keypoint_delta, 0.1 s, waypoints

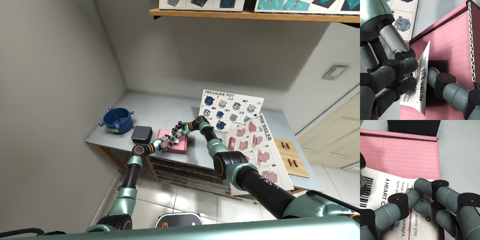R -44 695 503, -76 63 15, 7 -15 99, 0, tips 0 -8 144, 12 2 145, -12 0 142. L -52 682 428, 73 38 57, -2 84 -54, 7, tips 0 13 146, 12 -10 146, -12 -11 147. Base. Head -3 48. Camera 1581, 0 74 67, 100 0 0

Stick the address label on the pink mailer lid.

R502512496501502492502502501t500502499i500499500m500504504 L499499502502510491502488505t500508500i500494501m500495500 B500500500 E504500
